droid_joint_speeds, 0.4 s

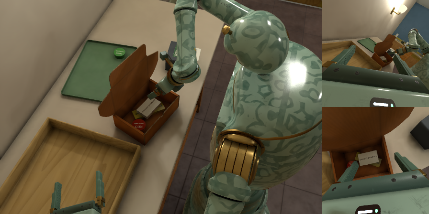R joints 116 15 -112 132 -145 106 102, 398 -74 134, 50 -16 -85, -30 -96 0, 105. L joints 1 60 29 95 -66 88 -76, 446 411 267, 48 -87 -7, -83 -48 29, 110. Torso joints 322. Base. Camera 125 634 1071, 21 -54 -82, -93 -36 0

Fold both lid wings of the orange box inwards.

[-0.01, 0.00, 0.00, -0.04, 0.01, -0.02, -0.03, 0.05, 0.05, 0.02, -0.06, -0.05, 0.01, 0.00, -0.03, 0.00, 0.000, -0.212, -0.053, -0.139]
